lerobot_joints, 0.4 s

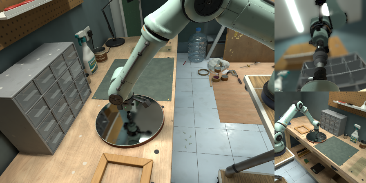R joints -19 54 -11 92 13 34 3, 857 -6 21, 3 -2 -100, 0 100 -2, 40. Camera 643 520 582, 23 -76 -61, -97 -19 -13
{"j1.pos": -19.4, "j2.pos": 53.7, "j3.pos": -10.7, "j4.pos": 91.6, "j5.pos": 12.5, "j6.pos": 34.2, "j7.pos": 2.8, "grip.pos": 100}

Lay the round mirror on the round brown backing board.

{"j1.pos": -19.8, "j2.pos": 50.9, "j3.pos": -11.2, "j4.pos": 92.2, "j5.pos": 12.1, "j6.pos": 36.2, "j7.pos": 3.0, "grip.pos": 100}
